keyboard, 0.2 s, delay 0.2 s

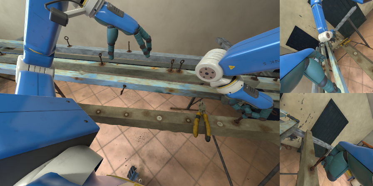R 354 314 193, 32 94 -13, 74 -33 -58, 0, tips 21 44 80, 18 45 124, 6 44 74. L -34 167 331, 8 98 18, -100 9 -2, 96, tips 15 13 123, 21 -106 124, 4 -107 125. Camera 1509, 0 72 69, 100 0 0

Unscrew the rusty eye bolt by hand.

R> a2 f1 w15 index 0 2 0 L> d2 s1
